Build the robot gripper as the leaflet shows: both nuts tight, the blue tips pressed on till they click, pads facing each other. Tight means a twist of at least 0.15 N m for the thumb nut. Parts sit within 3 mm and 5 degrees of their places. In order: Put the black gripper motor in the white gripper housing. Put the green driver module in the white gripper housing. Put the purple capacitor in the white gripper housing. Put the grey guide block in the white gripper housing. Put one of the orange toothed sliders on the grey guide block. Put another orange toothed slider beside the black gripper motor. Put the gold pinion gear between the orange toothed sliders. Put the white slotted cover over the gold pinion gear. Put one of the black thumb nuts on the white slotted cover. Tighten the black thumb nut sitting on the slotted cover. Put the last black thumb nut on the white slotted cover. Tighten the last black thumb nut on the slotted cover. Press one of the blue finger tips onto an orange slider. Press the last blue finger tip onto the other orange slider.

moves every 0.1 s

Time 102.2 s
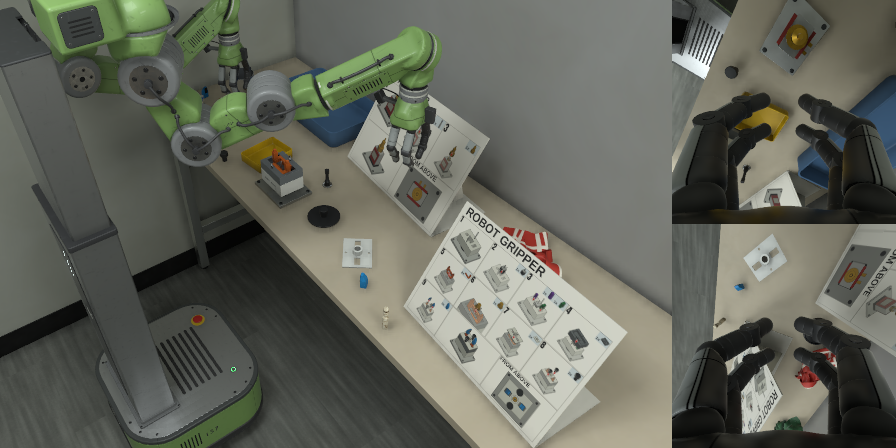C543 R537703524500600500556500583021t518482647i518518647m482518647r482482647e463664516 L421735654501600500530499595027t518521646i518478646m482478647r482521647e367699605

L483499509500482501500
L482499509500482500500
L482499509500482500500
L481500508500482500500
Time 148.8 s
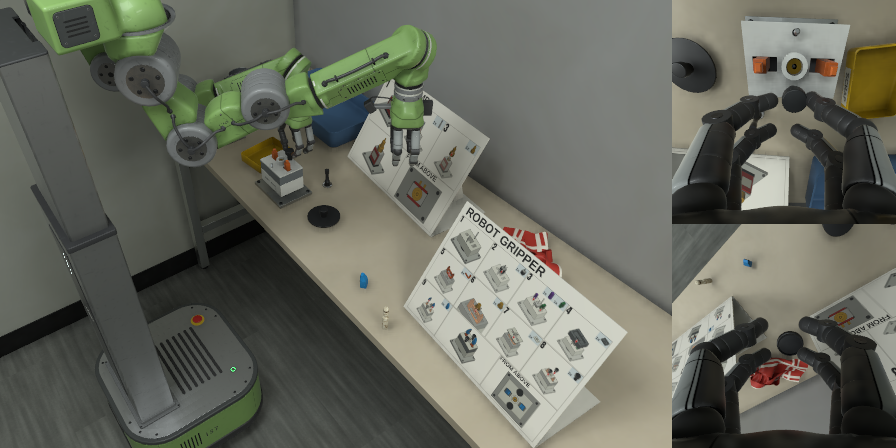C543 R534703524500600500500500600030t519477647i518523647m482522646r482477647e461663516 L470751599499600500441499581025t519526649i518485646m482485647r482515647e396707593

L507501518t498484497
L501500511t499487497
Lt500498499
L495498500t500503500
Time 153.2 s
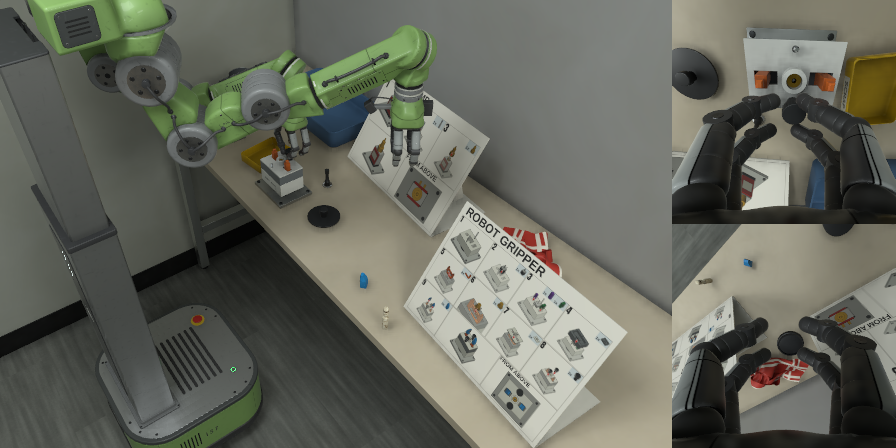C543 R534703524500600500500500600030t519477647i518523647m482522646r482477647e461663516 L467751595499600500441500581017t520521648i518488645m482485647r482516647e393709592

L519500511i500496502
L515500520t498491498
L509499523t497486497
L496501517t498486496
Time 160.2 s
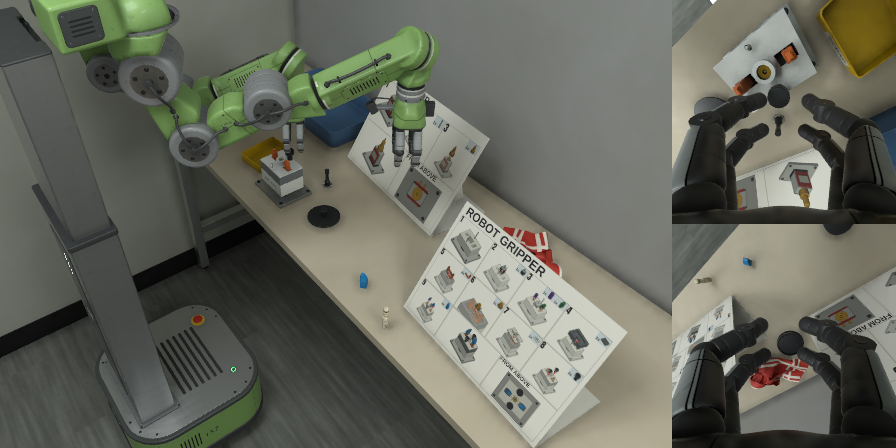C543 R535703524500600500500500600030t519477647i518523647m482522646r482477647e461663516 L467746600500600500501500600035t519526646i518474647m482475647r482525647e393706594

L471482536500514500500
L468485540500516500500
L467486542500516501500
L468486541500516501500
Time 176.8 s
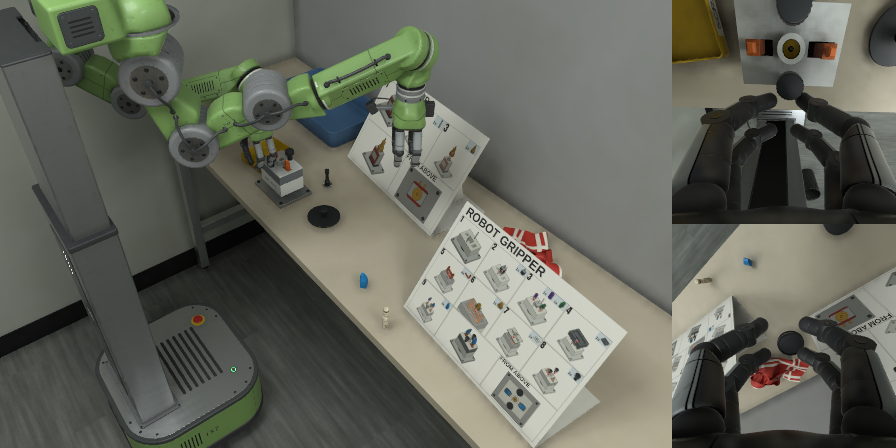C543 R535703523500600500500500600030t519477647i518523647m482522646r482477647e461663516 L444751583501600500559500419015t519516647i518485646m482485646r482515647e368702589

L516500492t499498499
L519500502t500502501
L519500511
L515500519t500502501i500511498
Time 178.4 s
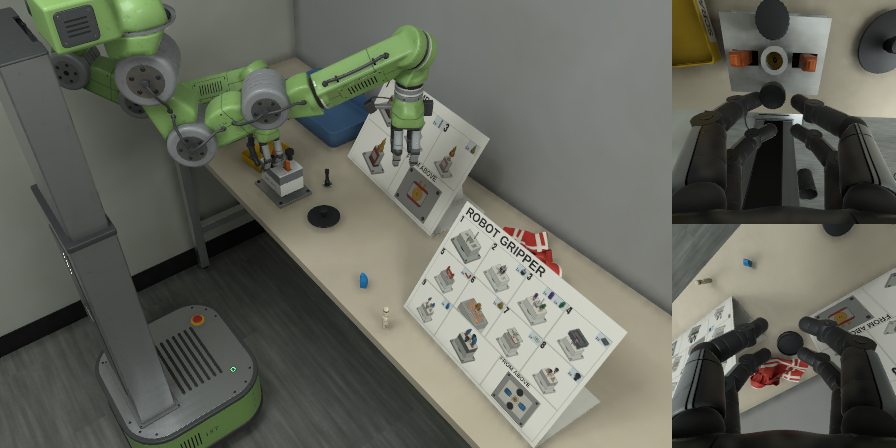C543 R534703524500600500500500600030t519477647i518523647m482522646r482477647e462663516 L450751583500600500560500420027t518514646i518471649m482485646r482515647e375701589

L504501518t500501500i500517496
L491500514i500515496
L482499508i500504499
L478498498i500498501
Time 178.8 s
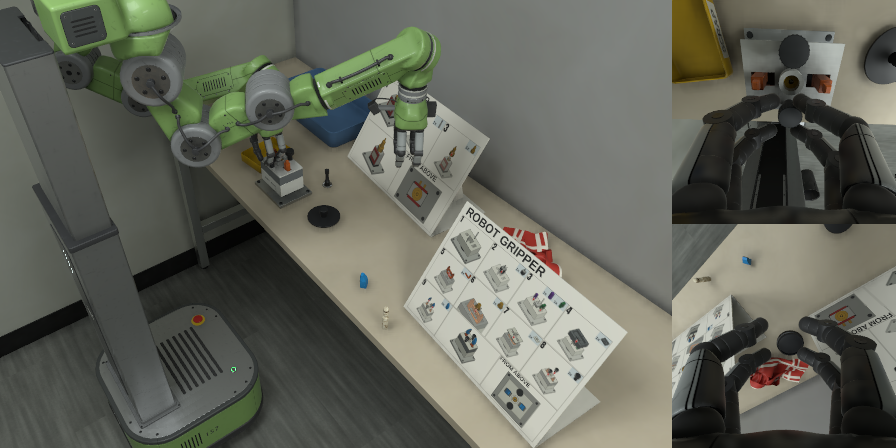C543 R536704524499600500500500600030t519477647i518523647m482522646r482477647e461663516 L450751589500600500559500419014t519518647i518488645m482485646r482515647e372702590

L478500490
L483502483t498490498
L493502482t498485496
L506500486t499488497i500499500
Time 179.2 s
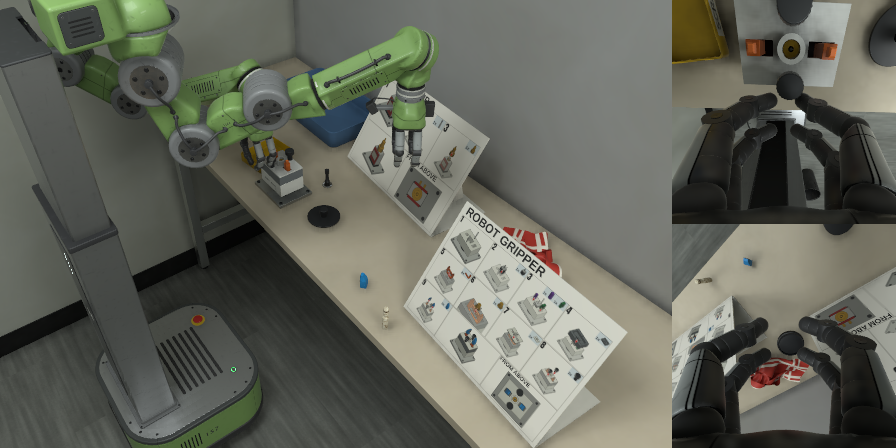C543 R535703523500600500500500600030t519477647i518523647m482522646r482477647e461663516 L444751583501600500559500419014t518516647i518485647m482485646r482515647e368702589

L515500493t500498499
L519500502t500502501
L519499511t500504501
L515500518i500511498
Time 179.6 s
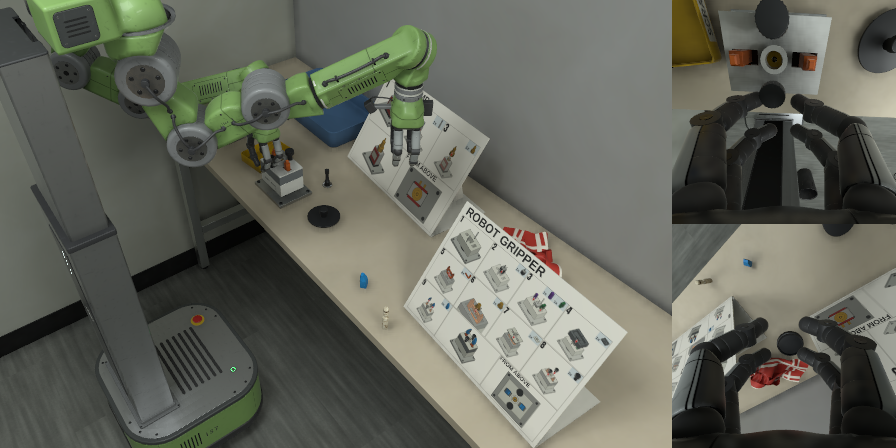C543 R534703524500600500500500600030t519477647i518523647m482522646r482477647e462663516 L450751583500600500560500420027t518514646i518471649m482485646r482515647e375701588

L505501519i500517497
L492500515i500515497
L481499508i500505499
L477498498i500499500
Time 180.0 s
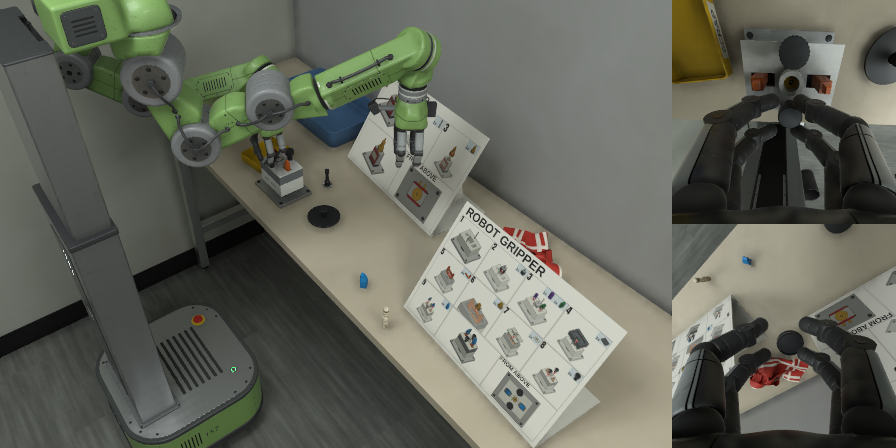C543 R536704524499600500500500600030t519477647i518523647m482522646r482477647e461663516 L450751589500600500559500419014t519518647i518488646m482485646r482515647e372702590

L478500490t500497499i500497501
L483502482t498490497
L493501482t498485496i500498500
L506500486t499488497
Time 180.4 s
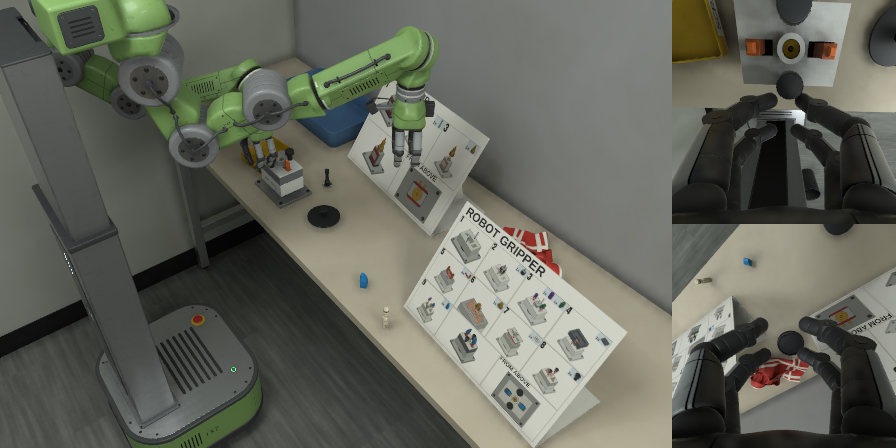C543 R535703523500600500500500600030t519477647i518523647m482522646r482477647e461663516 L444751583501600500559500419015t518516646i518485647m482485646r482515647e368702589

L516500493t500498500
L519500502t500502501
L518499511
L514500518i500512498
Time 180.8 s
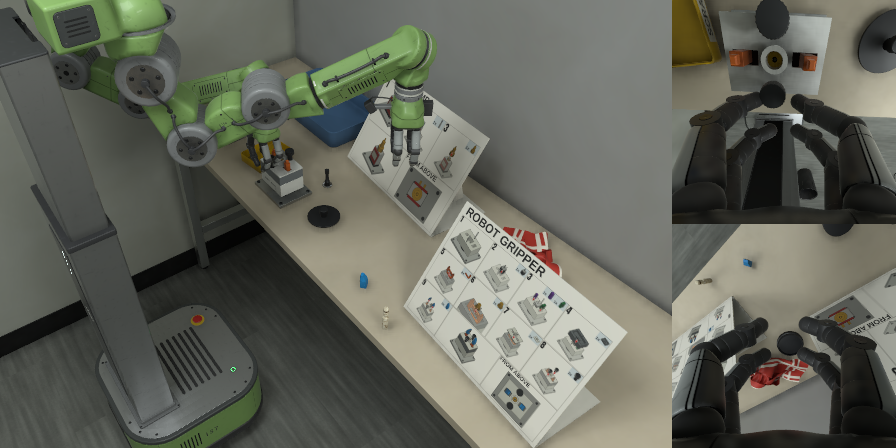C543 R534703524500600500500500600030t519477647i518523647m482522646r482477647e462663516 L450751583500600500560500420027t518514646i518471649m482485646r482515647e375701588

L505501519t500501500i500517497
L492500514i500515497
L481499508i500504499
L478498498i500499500
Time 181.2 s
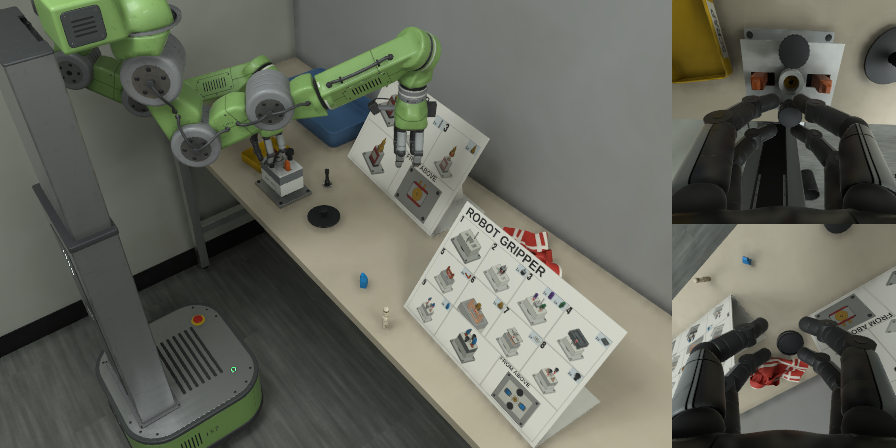C543 R536704524499600500500500600030t519477647i518523647m482522646r482477647e461663516 L450752589500600500559500420012t518516647i518488646m482485646r482515647e372702590

L478500490i500496501
L483502483t498490498
L491502483t498485496
L498500489t499488497
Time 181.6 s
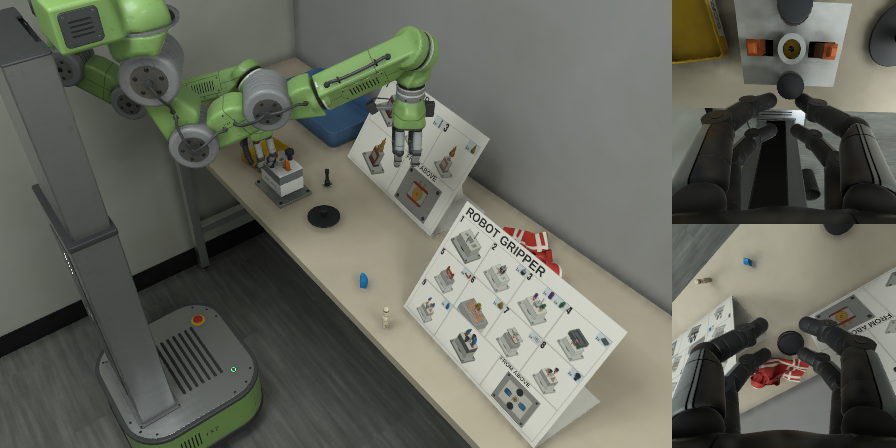C543 R535703523500600500500500600030t519477647i518523647m482522646r482477647e461663516 L444751583501600500559500419015t518516647i518485647m482485646r482515647e367703589

Lt500498499
Lt500502501
L500500500t501504501
L500499499
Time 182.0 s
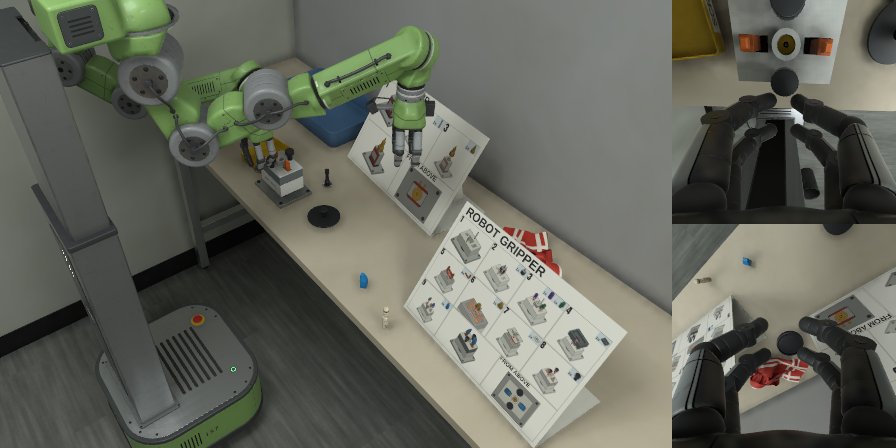C543 R535703524500600500500500600030t519477647i518523647m482522646r482477647e461663516 L444752582500600500559500420014t518514646i518485647m482485646r482515647e368702589

L506499497
L513499496
L516499502
L518499511i500505499
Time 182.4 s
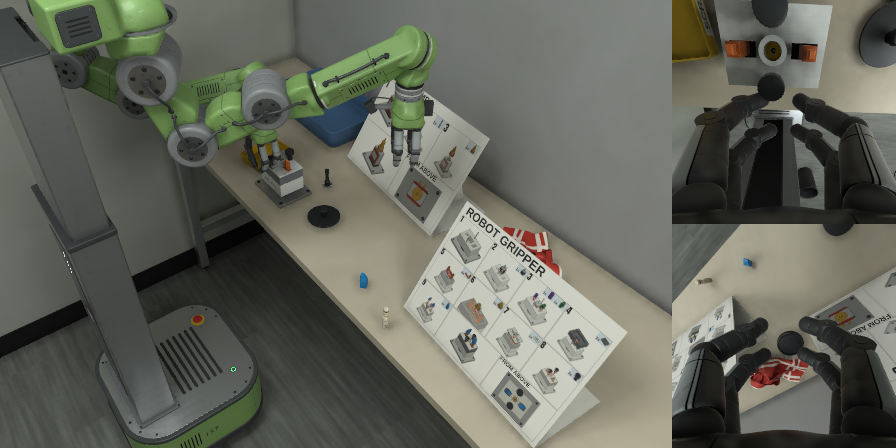C543 R534703524500600500500500600030t519477647i518523647m482522646r482477647e461663516 L448751581499600500560500420025t519516647i518474649m482485646r482515647e373702588

L515500518i500512497
L506501519i500518496
L492501515i500516496
L481499508i500505499
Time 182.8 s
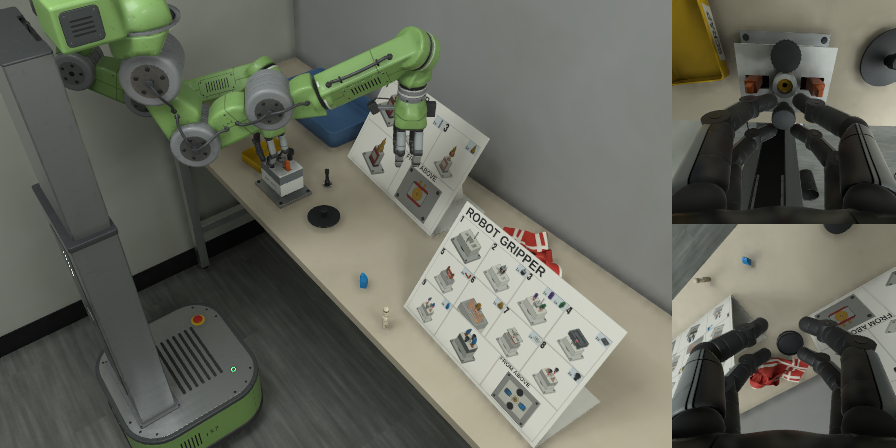C543 R536704524499600500500500600030t519477647i518523647m482522646r482477647e462663516 L451752589500600499559500420012t519516647i518487646m482485646r482515647e374702590

L478498498i500498501
L479499490t499497499i500496501
L483501482t497491497
L492501482t498485496
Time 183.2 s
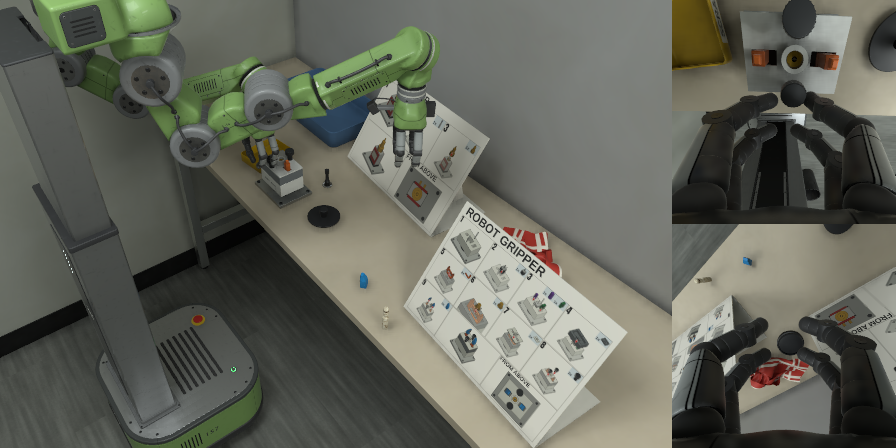C543 R535703523500600500500500600030t519477647i518523647m482522646r482477647e461663516 L445751585501600500559499419021t519522648i518486646m482485646r482515647e368702589

L506500486t498488497i500499500
L516500492t500498500
L519500502t500502501
L518500511
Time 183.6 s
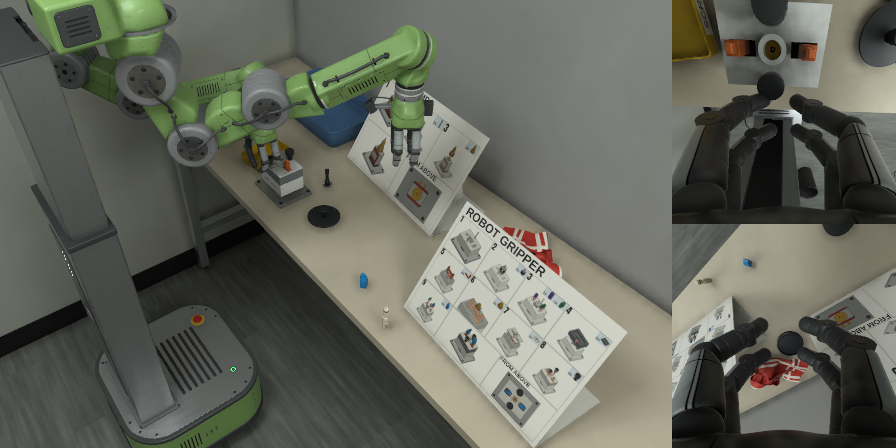C543 R534703524500600500500500600030t519477647i518523647m482522646r482477647e461663516 L448751581499600500560500420022t518513646i518475648m482485646r482515647e373702588

L515500519t500502500i500511498
L505501519t500501500i500517497
L492500515i500515497
L482499508i500504499
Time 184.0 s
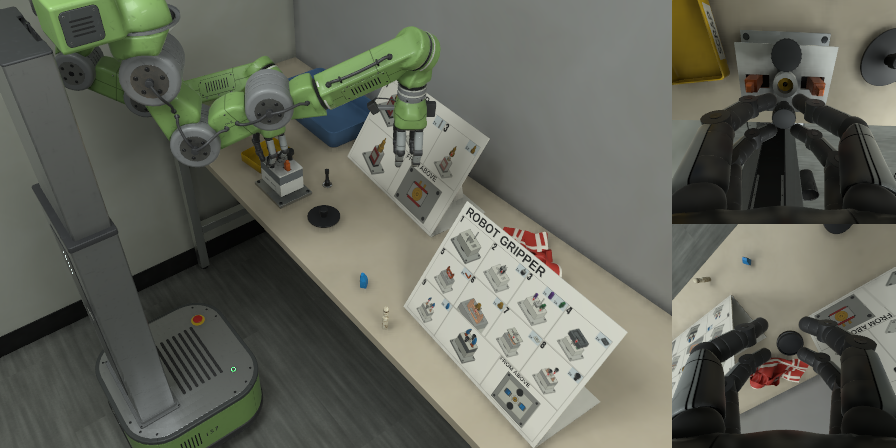C543 R536704524499600500500500600030t519477647i518523647m482522646r482477647e462663516 L451752589500600499559500420013t518515646i518486646m482485646r482515647e374702590

L478498498i500499500
L478500490i500497501
L483502482t498491498i500497501
L492502482t498485496
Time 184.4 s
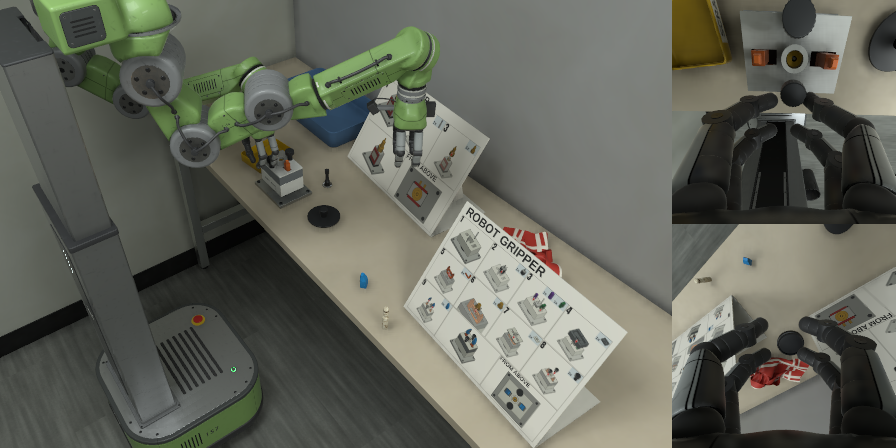C543 R535703523500600500500500600030t519477647i518523647m482522646r482477647e461663516 L445751585501600500559499419020t519522648i518485647m482485646r482515647e368703589

L506500487t499489497
L516500493t500498499
L519500501t500502501
L518499510t500503501i500504499
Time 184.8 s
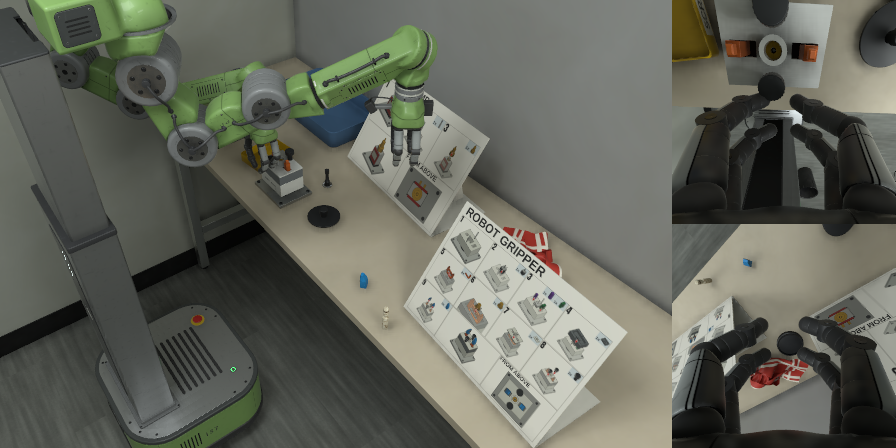C543 R534703524500600500500500600030t519477647i518523647m482522646r482477647e461663516 L448751581499600500560500420022t518513646i518475648m482485646r482515647e373702588

L515500519i500511498
L507501520i500517496
L493500516i500516496
L482499509i500505499
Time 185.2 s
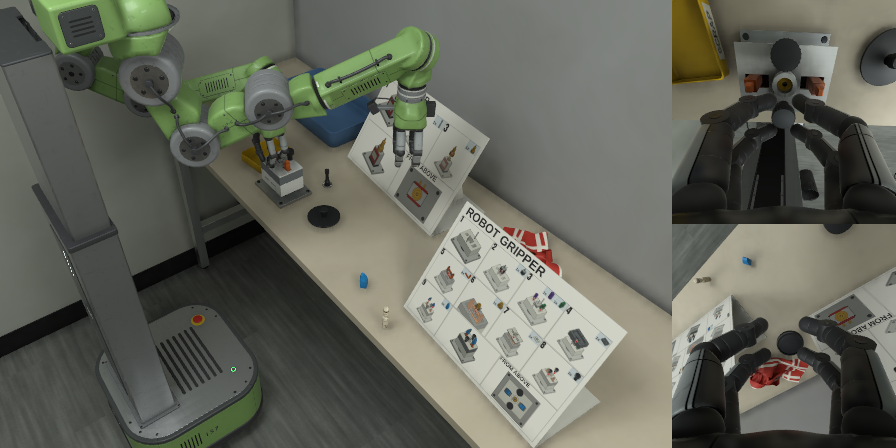C543 R536704524499600500500500600030t519477647i518523647m482522646r482477647e462663516 L451752589500600499559500420012t518515647i518487646m482485646r482515647e374702590

L478498498i500499501
L478499489i500496501
L482501480t498493498
L488502475t495489496
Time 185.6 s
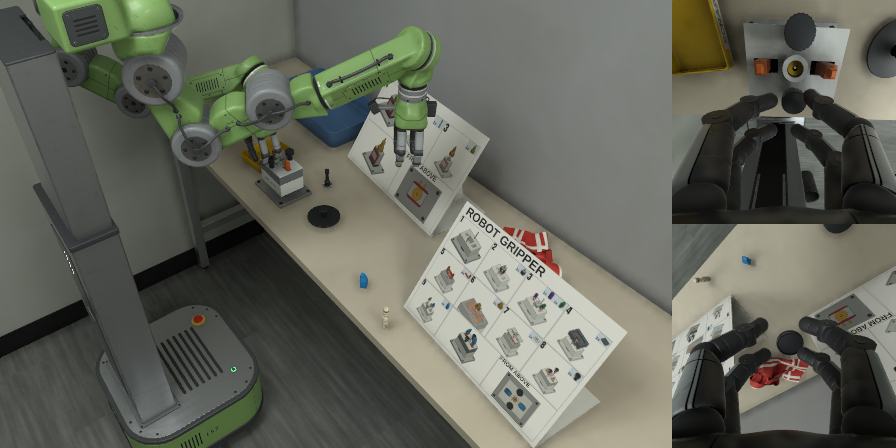C543 R536704524499600500500500600030t519477647i518523647m482522646r482477647e461663516 L446751586501600499560499420023t521524649i518485646m482485646r482515647e368703589

L501500483t497487496
L513499491t499496499
L519500502t500501501
L519501512
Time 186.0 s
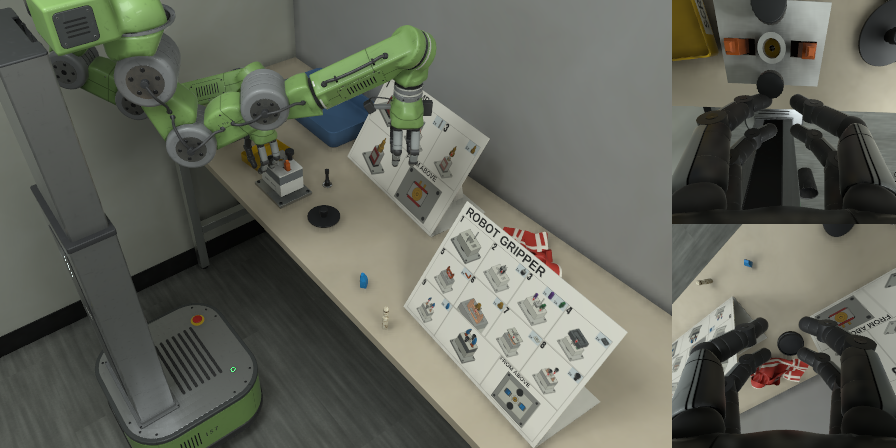C543 R534703523500600500500500600030t519477647i518523647m482522646r482477647e461663516 L447751580499600499560500420019t518513646i518479647m482485646r482515647e373702588

L516500522i500507499
L513500529t500501500i500509499
L502501521i500514497
L487501511
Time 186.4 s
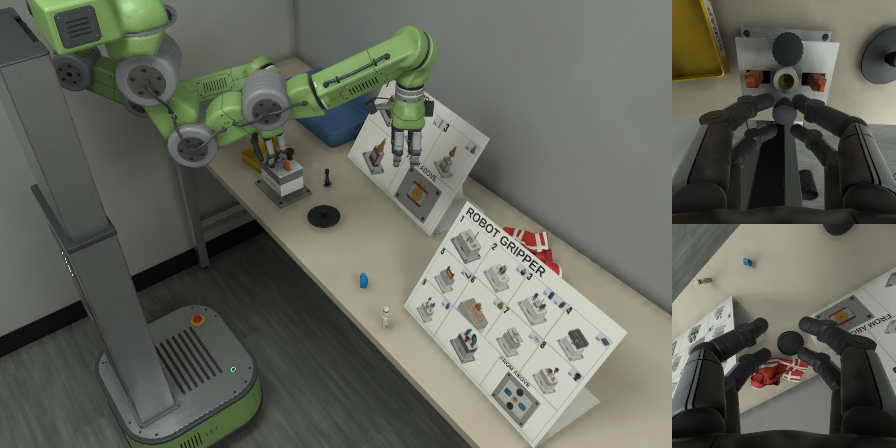C543 R535704524500600500500500600030t519477647i518523647m482522646r482477647e462663516 L451752589500600499560500420014t518515646i518485647m482485646r482515647e374702590

L479499499i500501500
L477498489t500501500i500495501m500497500r500503500
L481500480t499502499i500490501m500493500r500507500
L486501475499500502500t496500497r500507500
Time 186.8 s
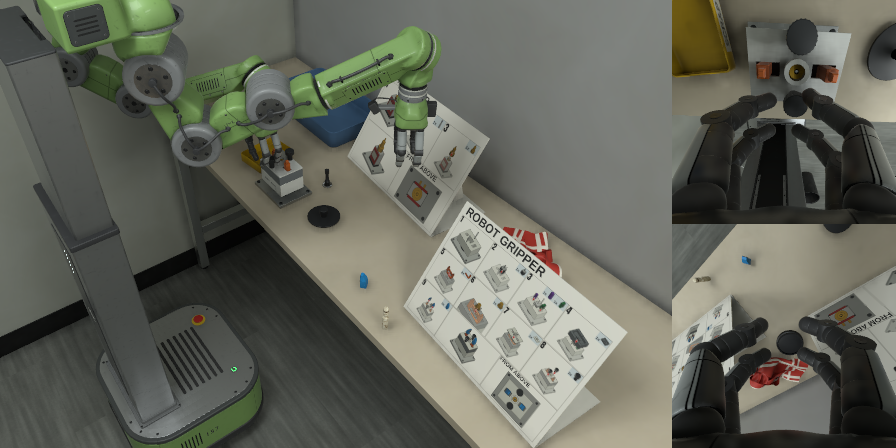C543 R536704524499600500500500600030t519477647i518523647m482522646r482477647e461663516 L446751586501600500560499420027t521526649i518483647m482482646r482518647e368703589

L496500487501493501500
L506499498500486500500t499500499m500498500
L511501504499484500500
L511501506499484500500t500500501
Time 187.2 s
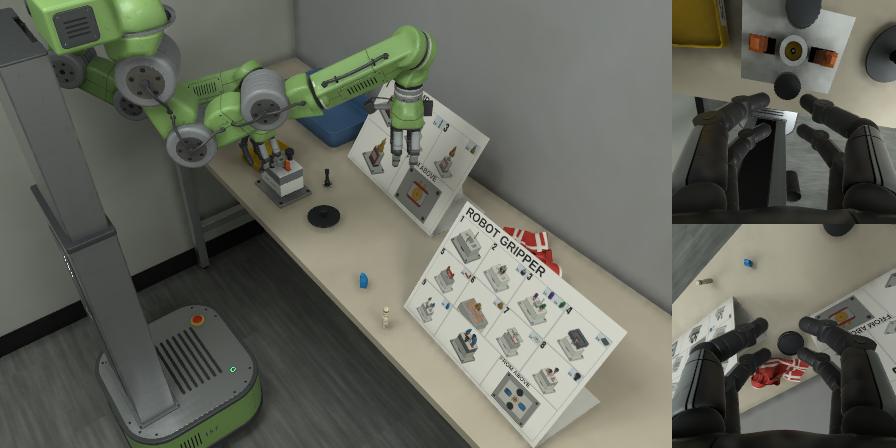C543 R534703523500600500500500600030t519477647i518523647m482522646r482477647e461663516 L446751583500600500572500431029t519523646i518478647m482478647r482522647e371703589

L508500504500486500500
L503499501500489500500
L499499500500493500500
hold
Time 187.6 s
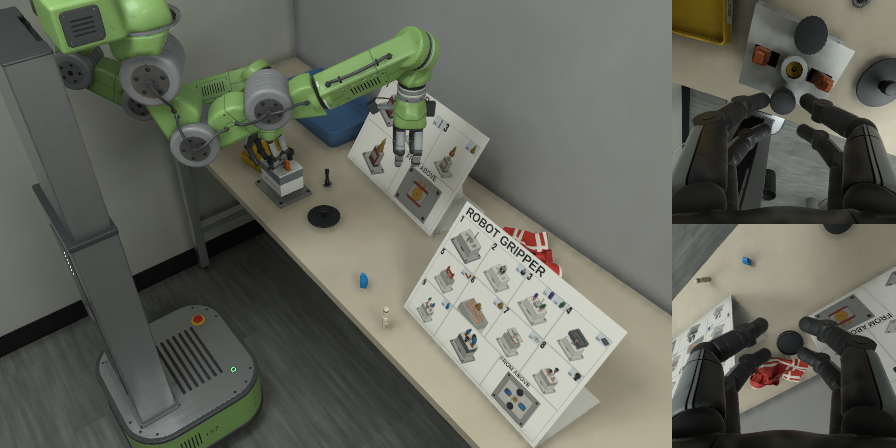C543 R535703524500600500500500600030t519477647i518523647m482522646r482477647e461663516 L450752584499600500583500444029t519523647i518478647m482478647r482523647e374704589

hold
L499499500t500497500i500504500m500503500r500497500
Lt500495500i500506500m500505500r500494500
Lt500495500
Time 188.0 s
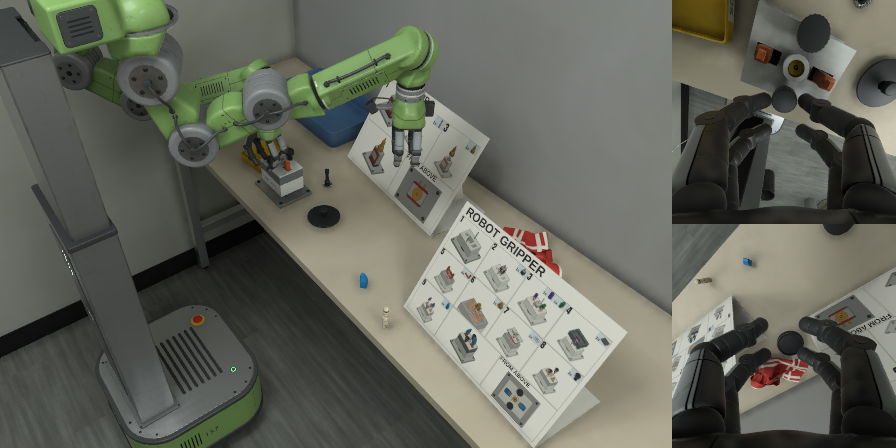C543 R535703524500600500500500600030t519477647i518523647m482522646r482477647e461663516 L449752584500600500583500445024t519520647i518480647m482480647r482520647e374703589

Lt500495500i500501500m500505500r500494500
Lt500499500m500505500r500494500
Li500501499m500505500r500494500
Lm500505500r500494499
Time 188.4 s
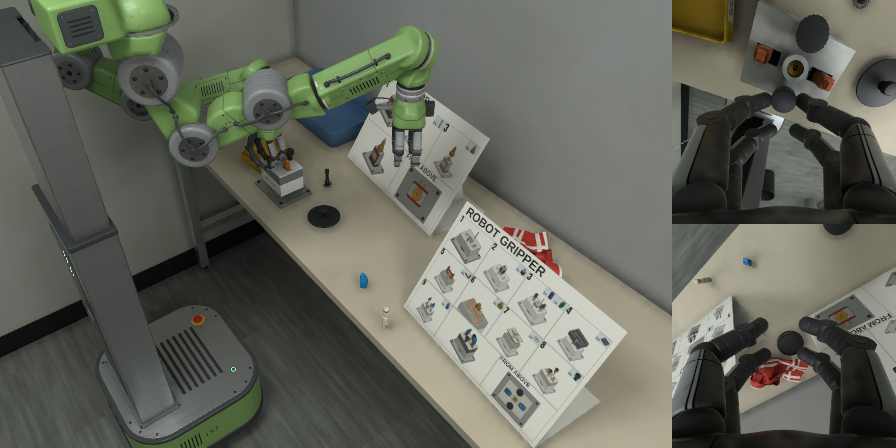C543 R535703524500600500500500600030t519477647i518523647m482522646r482477647e461663516 L449752584500600500583500445022t519518647i518480647m482486647r482513647e374703589

Lm500505500r500494499
Lm500505500r500495500
Lm500505500r500495500
Lm500505500r500496500
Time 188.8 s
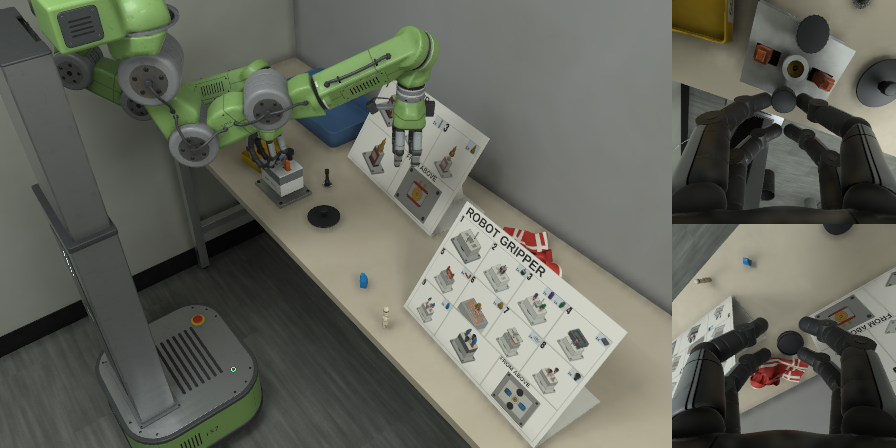C543 R535703524500600500500500600030t519477647i518523647m482522646r482477647e461663516 L449752584500600500583500445022t519519647i518480647m482491647r482507647e374703589

Lt500493498i500509497m500507497r500493497
Lt500481492i500526488m500523486r500477486
Lt500471484i500540477m500536473r500464473
L499499500500501499500t500468482i500543473m500539470r500461469
L498499501500506499500
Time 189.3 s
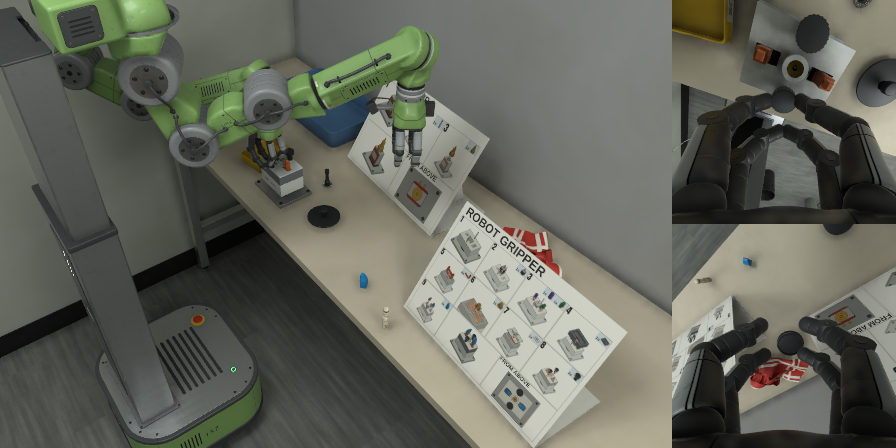C543 R535703524500600500500500600030t519477647i518523647m482522646r482477647e461663516 L449752584500600500583500444017t519516646i518482646m482495645r482504645e373704589

L497499502500512500500
L497499502500516500500
L497499503500518500500
L497499503500519500500
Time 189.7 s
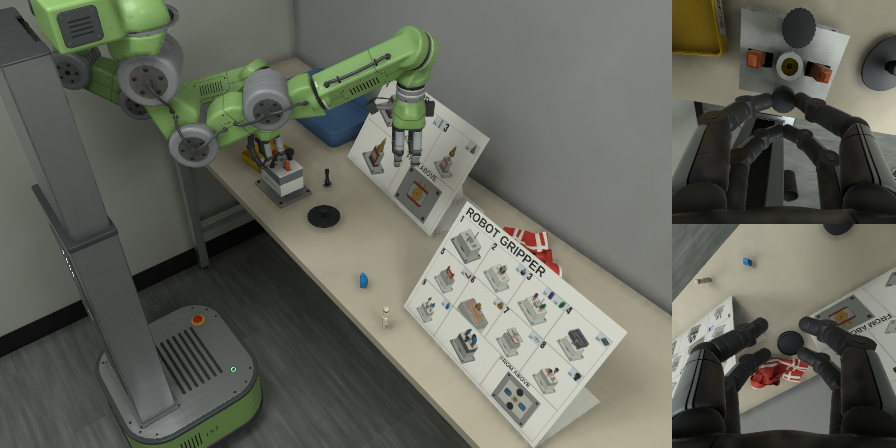C543 R535703524500600500500500600030t519477647i518523647m482522646r482477647e461663516 L448752585500600500569500428017t520516646i518482646m482495645r482504645e373703589

L497499503500520499500
L497499503500520499500
L497499503501520500500
L498499504501520500500
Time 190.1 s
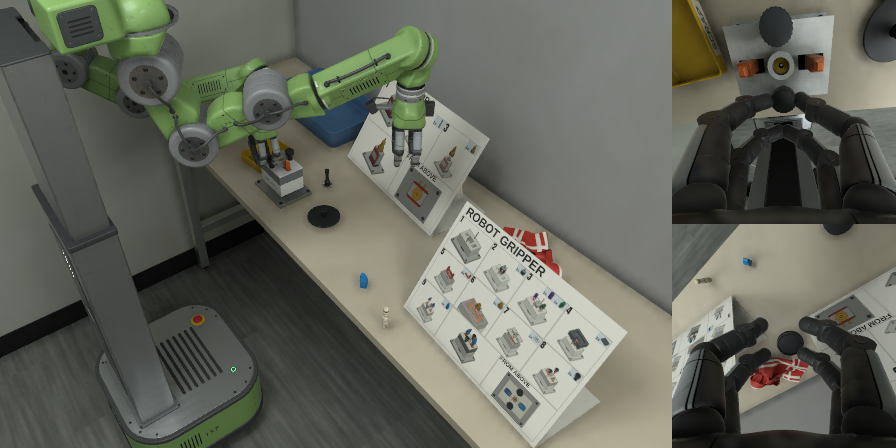C543 R535703524500600500500500600030t519477647i518523647m482522646r482477647e461663516 L448752586500600500546500411017t520516646i518482646m482495645r482504645e371702589

L498499504500521500500
L498499503500521500500
L498499503500520499500
L499499503500517499500
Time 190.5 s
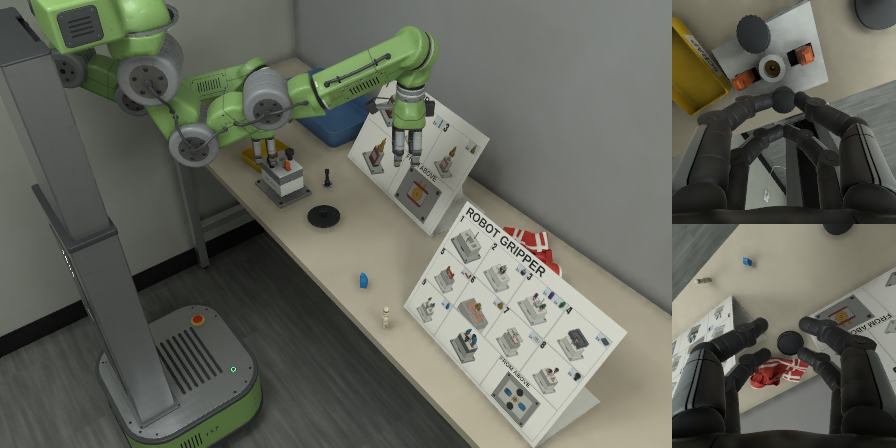C543 R535703524500600500500500600030t519477647i518523647m482522646r482477647e461663516 L447752587500600500518500402017t521516646i518482646m482495645r482504645e371700590

L499499503500514500500t497470483i501543473
L499499502500509500500i502542473
Li502542473
Li502542473
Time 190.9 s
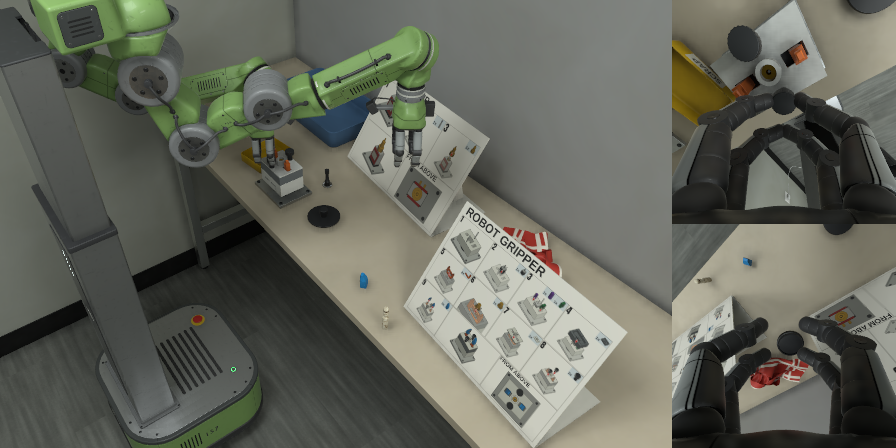C543 R535703524500600500500500600030t519477647i518523647m482522646r482477647e461663516 L448752588500600500505500400017t520516646i518483646m482495645r482504645e371700590

Li502542473
Lt499476488i502534482m500530480r500469479
L497499500t500491497i501512496m500511495r500488495
Lt500501500i500500501m500499500r500501500
Li500499500
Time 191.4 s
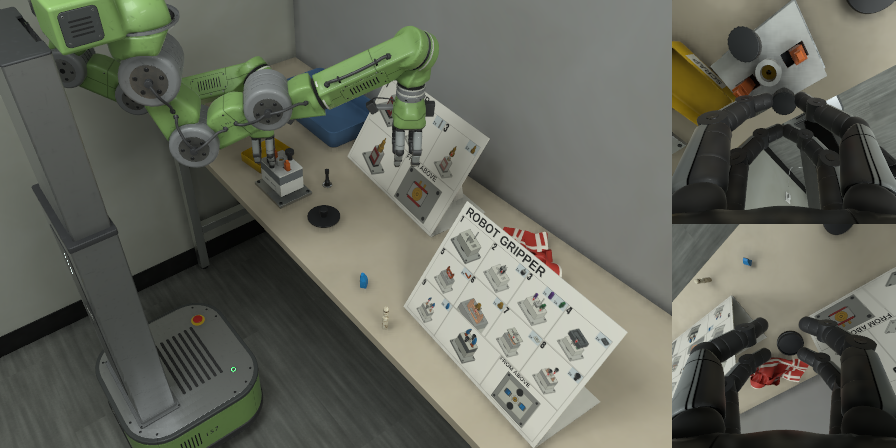C543 R535703524500600500500500600030t519477647i518523647m482522646r482477647e461663516 L448752588500600500505500400019t520517647i518482647m482493646r482505646e371700590

Lt499501499i500499499m500499499r500501499
Lt500501499i500498499m500499499r500501499
Lt500505500i500495500m500494500r500507500
Lt499508500i500492500m500487501r500515501
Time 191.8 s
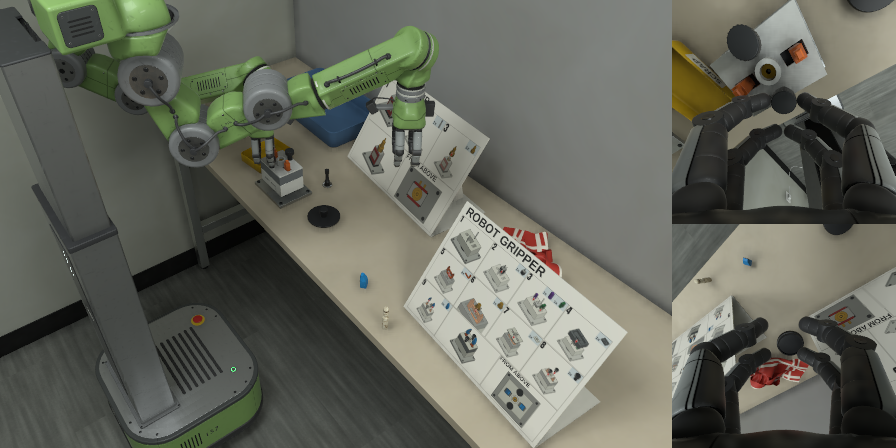C543 R535703524500600500500500600030t519477647i518523647m482522646r482477647e461663516 L447752588500600500504500400028t520521646i518478646m482489645r482510645e371700590

Lt499505500i500495500m500487501
Lt499501500i500499500r500510501
R498500500500501500500t500499500i500501500m500502500r500499500 L499498500t500498500i500502500
R496505497 L499491500i500503500
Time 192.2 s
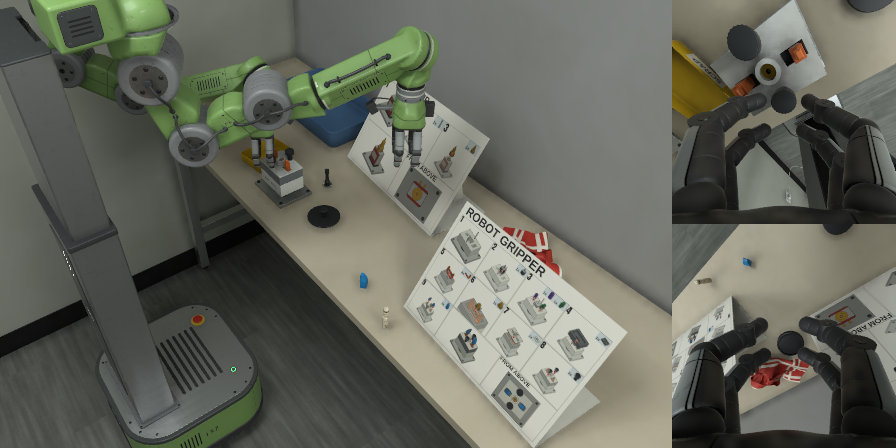C543 R535704524500600500501500600031t519477647i518523647m482523646r482477647e461663516 L447751588500600500504500400033t519524646i518475646m482478646r482522646e371700590

R494512494500502500500r500499500 L499483503500499500500m500499500
R491523489500503499500 L502476516500494500500
R489534485500504499500 L507472530500488500500
R487540482500505500500 L510472539500484500500
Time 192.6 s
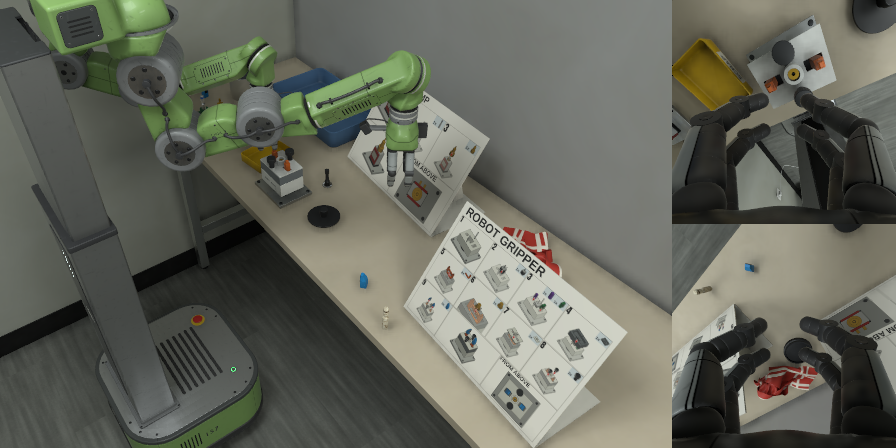C543 R532713519500600500505500600032t519476647i518524647m482524646r482476647e457672514 L449742594500600500513500401031t519523646i518477646m482478646r482522646e373695591

R487542481500505500500 L511475543500482500500
R487543481500505500500 L511476544500481500500
R486543480500506500500 L511476544500482500500
R486542481499506500500 L510475543501482500500
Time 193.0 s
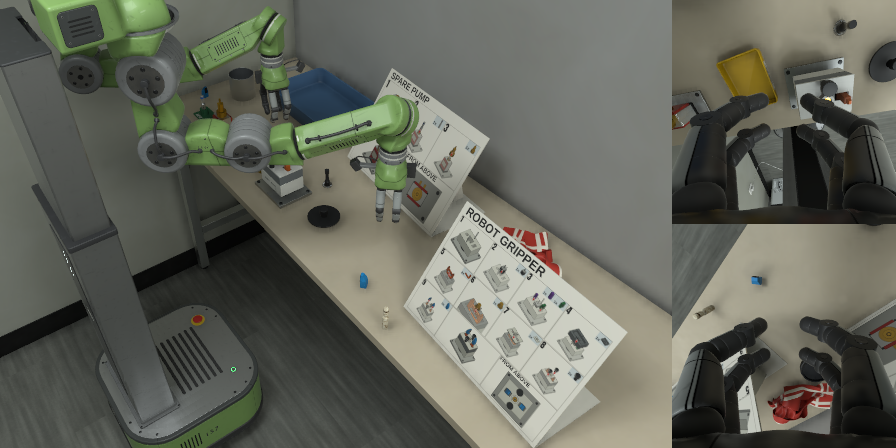C543 R526735510500600500515500599032t519476647i518524647m482524646r482476647e451685511 L456730616500600499543499410031t519523646i518477646m482478646r482522646e382689597

R486542481499505500500e485522494 L510475543501482500500
R486542480500505500500 L510475543501482500500
R486542481500505499500 L510476544501482500500
R487540482500505499500 L511476543501482500500e521476522
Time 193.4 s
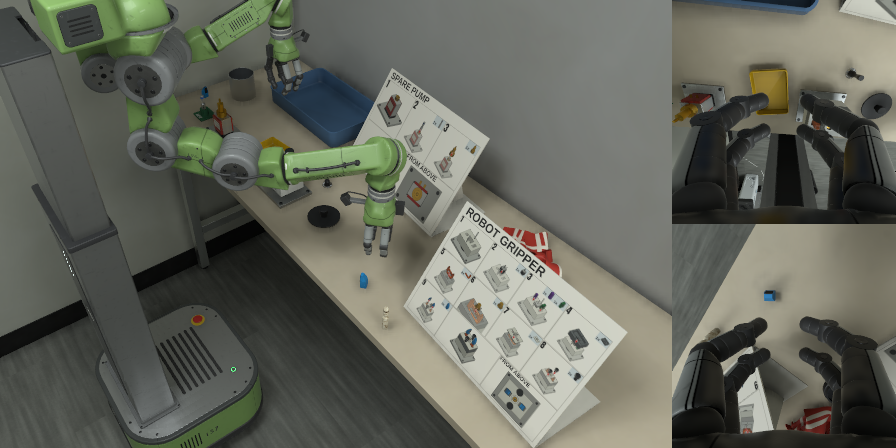C543 R520754501500600500522500598032t519476647i518524647m482524646r482476647e444695508 L461720635499600500566500425031t519523646i518477646m482477646r482522646e391680606

R488537483500505500500 L511475544501482499500e520474524
R491527487 L510476543501482499500
R493517492499502499500 L508477542500482499500
R496507496 L503478540500482499500
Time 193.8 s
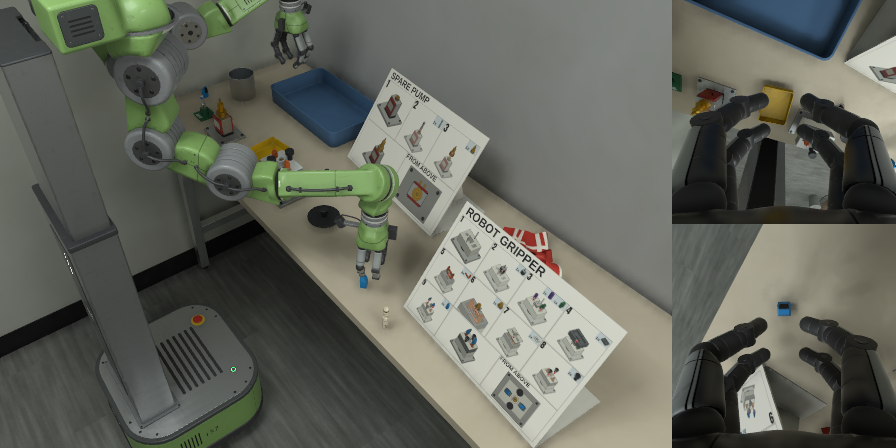C543 R517765496500600500527500596032t519476647i518524647m482524646r482476647e440701506 L466709653500600499584500446031t519523646i518477646m482477646r482522646e400669617

R497501499500501500500 L495482539501482499500
L486486536501482499500
R499498500 L479489533501482500500
L470493530501482500500
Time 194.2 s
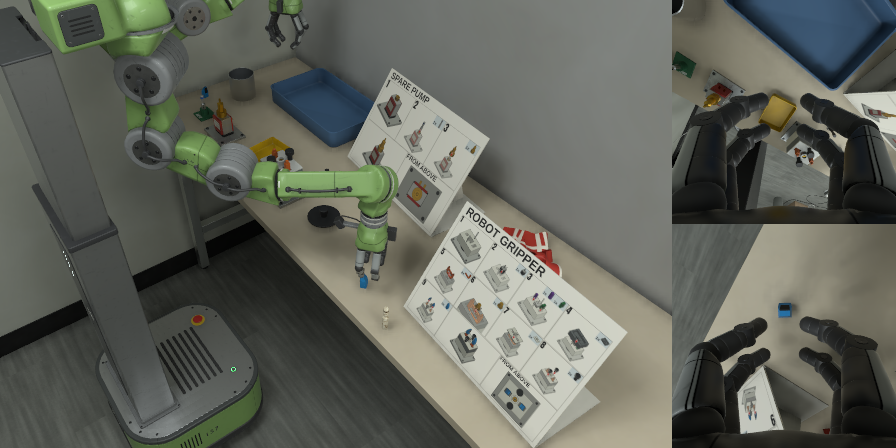C543 R517765496500600500527500596032t519476647i518524647m482524646r482476647e440701506 L460704669500600500596500472031t519523646i518477646m482477646r482522646e401664625

L463496529501483500500
L459499528500483500500
L456499527500482500500
Re501501500 L455500527500482500500e478499508
